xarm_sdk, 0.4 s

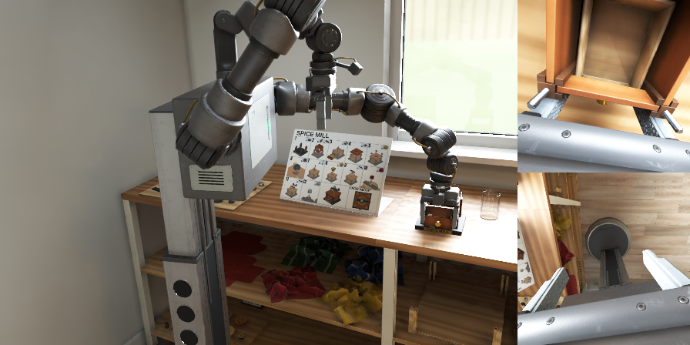R 316 -18 468, 0 0 -100, 0 -100 0, 110. L 643 309 42, 0 0 -100, 98 -21 0, 89. Base. Camera 502 -1245 755, -28 90 -33, 96 27 -6
right.set_servo_cartesian([316.2, -18.4, 468.3, -180.0, 0.0, 0.0])
right.set_gripper_position(850)
left.set_servo_cartesian([642.5, 308.9, 41.8, 179.9, 0.1, 77.7])
left.set_gripper_position(689)
base.move(0.0, 0.0, 0.0)

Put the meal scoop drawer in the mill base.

right.set_servo_cartesian([316.2, -18.2, 468.3, -180.0, 0.0, 0.0])
left.set_servo_cartesian([643.1, 311.1, 40.6, 180.0, 0.0, 77.7])
left.set_gripper_position(612)
